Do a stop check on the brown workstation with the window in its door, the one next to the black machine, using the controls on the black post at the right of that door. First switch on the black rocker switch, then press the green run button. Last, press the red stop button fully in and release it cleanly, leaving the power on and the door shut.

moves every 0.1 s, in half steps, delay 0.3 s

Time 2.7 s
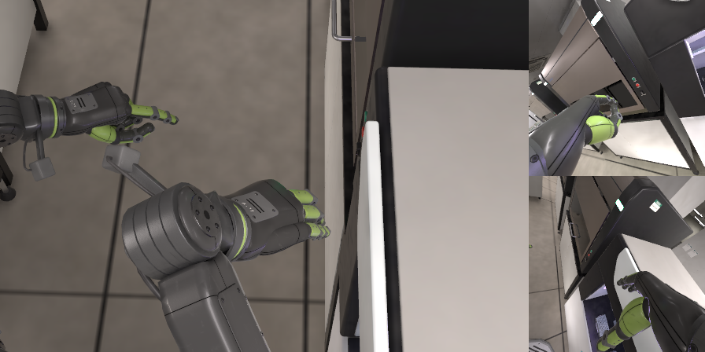C559 R499696345499600499573501568096t515488623i521606624m504606625r487607622l472604602e511682266 L456764424545588512421546459000t533422595i529390622m505460564r490463559l478463555e358780391

L582568531513516475500
L583566533511514475500
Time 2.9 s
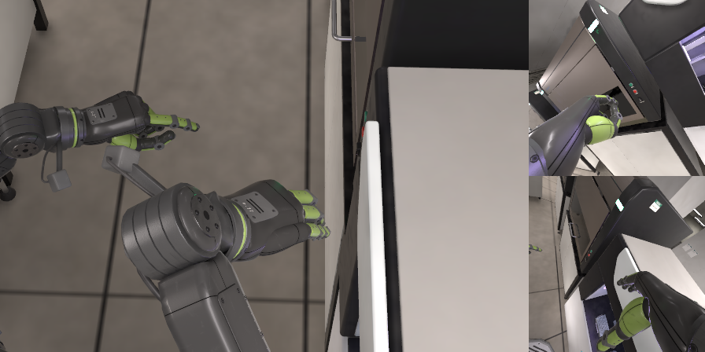C559 R499696345499600499573501568096t515488623i521606624m504606625r487607622l472604602e511682266 L464772426555582512424556466000t533422595i529390622m505460564r490463559l478463555e361788389

L585564532510512478500
L585562532510512478500
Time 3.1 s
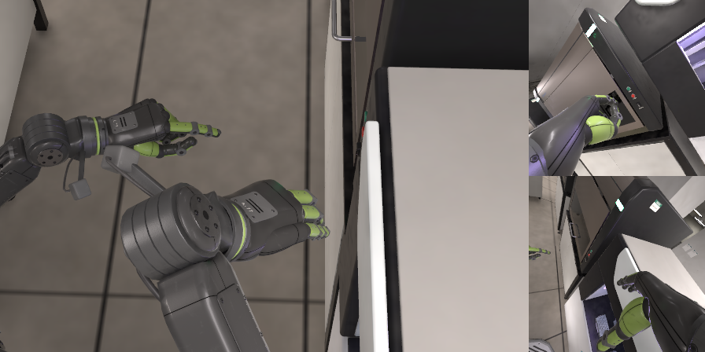C559 R499696345499600499573501568096t515488623i521606624m504606625r487607622l472604602e511682266 L473779429564576512428564474000t533422595i529390622m505460564r490463559l478463555e368795388

L587560531511512480500
L590558529509510481500
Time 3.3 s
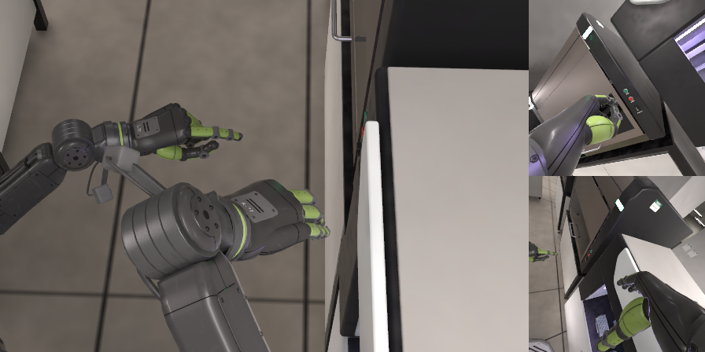C559 R499696345499600499573501568096t515488623i521606624m504606625r487607622l472604602e511682266 L485788433572569511434573481000t533422595i529390622m505460564r490463559l478463555e377802388

L592554528508508483500
L589548526509508485500
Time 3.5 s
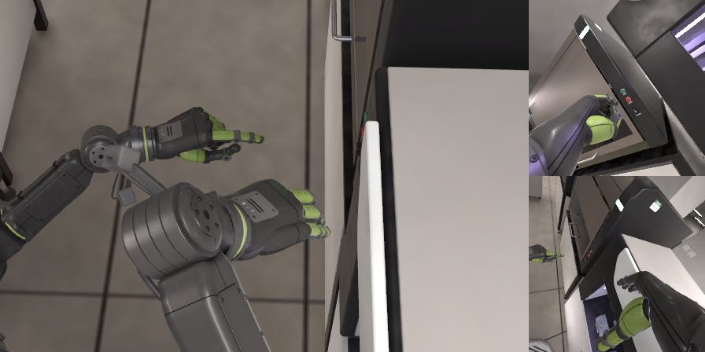C559 R499696345499600499573501568096t515488623i521606624m504606625r487607622l472604602e511682266 L492793436576564509438577485000t533422595i529390622m505460564r490463559l478463555e389808386

L582540520508508488500
L569530512505504491500
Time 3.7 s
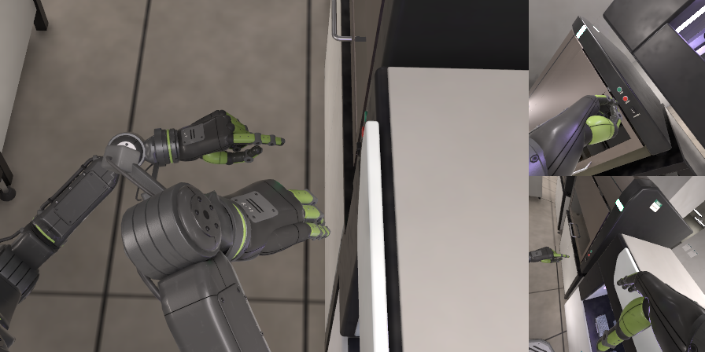C559 R499696345499600499573501568096t515488623i521606624m504606625r487607622l472604602e511682266 L503799439581558508443581490000t533422595i529390622m505460564r490463559l478463555e402812384

L554520508505502496500
L537510503504500498500
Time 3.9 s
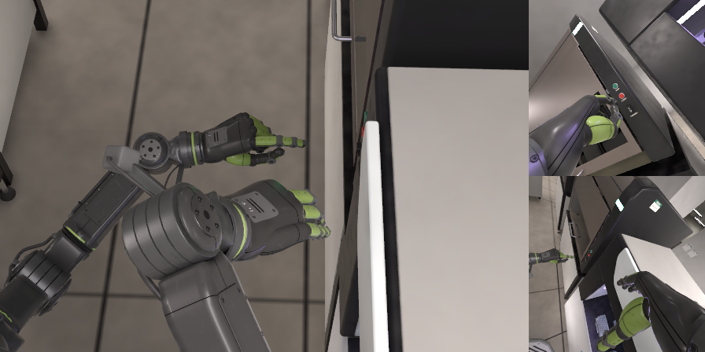C559 R500696345499600499573501568096t515488623i521606624m504606625r487607622l472604602e510682266 L512804442584553506447584494000t533422595i529390622m505460564r490463559l478463555e414811384

L522504501502500499500
L510500498
